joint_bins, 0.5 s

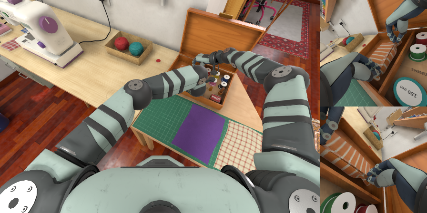R joints 94 30 41 51 -5 -33 -78, 678 -211 792, 14 15 -98, 62 76 21, 0, tips 14 34 104, 20 45 105, 5 46 105, -8 36 47. L joints 81 -24 87 48 75 52 17, 554 -149 791, 26 -27 -93, -82 -57 -7, 0, tips 15 -35 103, 20 -44 106, 4 -40 103, -9 -36 47. Torso joints 650. Base. Head 0 62. Camera 120 -2 1363, 46 0 -89, 0 -100 0

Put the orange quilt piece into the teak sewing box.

128 128 128 128 128 128 128 73 126 106 133 129 143 131 128 142 131 128 127 134 128 129 128 129 128 128 128 79 126 150 134 130 108 132 129 110 132 129 130 135 128 128 128 128 128 128
